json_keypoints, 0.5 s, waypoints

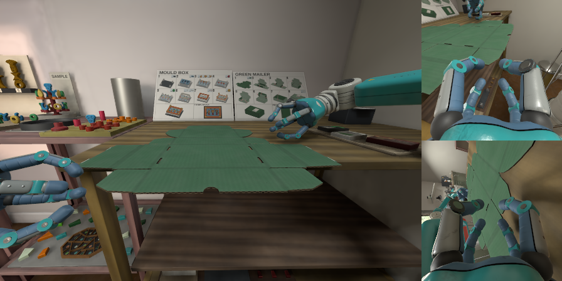R 564 -188 45, -12 91 -41, -45 -41 -79, 36, tips 0 -25 123, 24 0 123, 0 24 123, -24 0 123. L 332 194 5, 32 -94 -13, -68 -32 66, 35, tips 0 25 123, 24 0 123, 0 -24 123, -25 0 123. Base. Head 0 17. Camera 171 0 125, 96 0 -30, 0 -100 0
{"right": {"points": [577.7, -296.9, 93.7, 576.3, -176.6, 66.9, 551.1, -199.6, 22.8], "thumb": [0.0, -25.1, 123.1], "index": [23.7, 0.0, 122.9], "middle": [0.0, 24.1, 122.8], "ring": [-24.2, 0.0, 122.7]}, "left": {"points": [293.3, 306.6, 19.8, 313.1, 185.0, 22.9, 350.5, 202.8, -13.9], "thumb": [0.0, 24.8, 123.1], "index": [24.1, 0.0, 122.9], "middle": [0.0, -24.1, 122.9], "ring": [-24.7, 0.0, 122.9]}, "base": [0.0, 0.0, 0.000], "head": [-0.001, 0.300]}

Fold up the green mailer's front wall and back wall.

{"right": {"points": [578.2, -298.3, 88.6, 577.5, -176.9, 65.8, 549.5, -199.5, 20.4], "thumb": [0.0, -26.1, 123.9], "index": [25.7, 0.0, 123.6], "middle": [0.0, 25.7, 123.5], "ring": [-25.5, 0.0, 123.3]}, "left": {"points": [293.3, 306.6, 19.7, 313.0, 185.1, 22.9, 350.6, 202.9, -14.1], "thumb": [0.0, 25.2, 122.6], "index": [24.5, 0.0, 123.0], "middle": [0.0, -24.4, 123.0], "ring": [-25.0, 0.0, 123.0]}}
